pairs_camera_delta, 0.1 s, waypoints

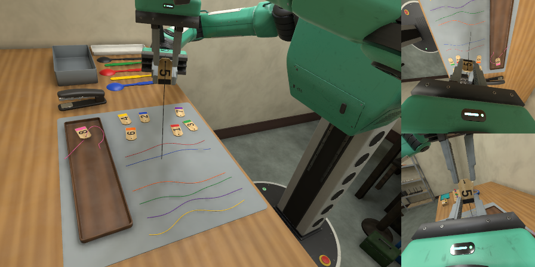R -81 -124 562, 12 62 -78, -98 -3 -17, 29. L -71 -152 513, -13 75 65, -99 -3 -16, 26. Base. Camera 483, 13 -79 -60

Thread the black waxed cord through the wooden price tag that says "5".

R: position x=+0 y=+0 z=+1 rotation rx=+0.4 ry=-0.4 rz=+0.1 grip=-29 | L: position x=+0 y=+0 z=+0 rotation rx=+0.5 ry=+0.1 rz=+0.3 grip=+16 | base forward=+1 left=+0 turn_left=+0.0
